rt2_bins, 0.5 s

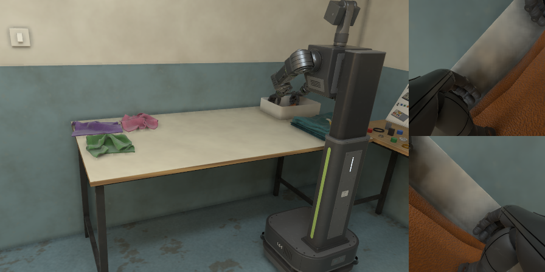R 630 -289 40, 12 0 -99, 99 0 12, 45, tips 13 10 104, 17 68 105, 3 68 105, -10 67 102, -23 69 92. L 628 -118 38, 11 0 -99, -98 13 -11, 45, tips 13 -10 104, 18 -69 105, 4 -68 105, -11 -66 102, -24 -68 92. Base. Camera -1195 1366 658, 83 -43 -36, -44 -90 6

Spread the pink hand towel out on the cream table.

0 129 128 127 128 133 128 113 128 128 128 128 128 128 128 128 128 128 128 128 128 128 128 129 128 127 127 132 128 114 128 128 128 128 129 128 128 129 128 128 128 128 128 128 128 128 128 128
